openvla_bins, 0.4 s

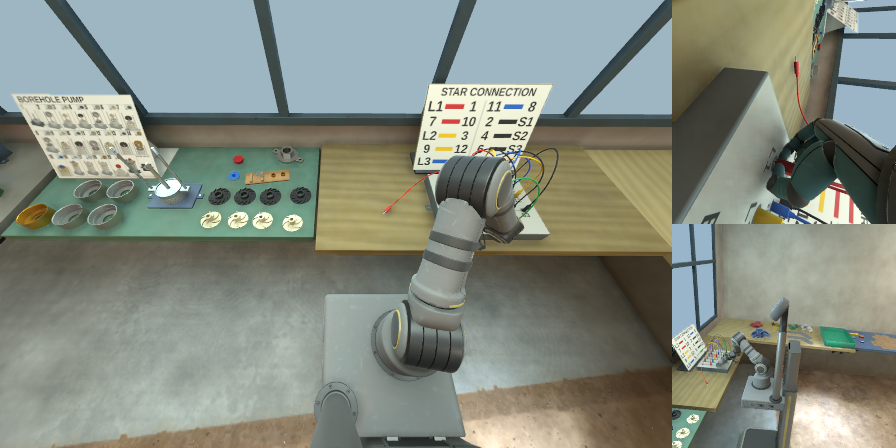R 397 -55 772, 36 -17 92, -87 -42 27, 2, tips 15 27 90, 15 46 93, 6 38 53. Base. Head 0 57. Camera 664, 0 -54 -84

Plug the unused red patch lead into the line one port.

127 129 129 128 128 128 0 128 128 128 128 128 128 128 128 128 128 128 128 128 128
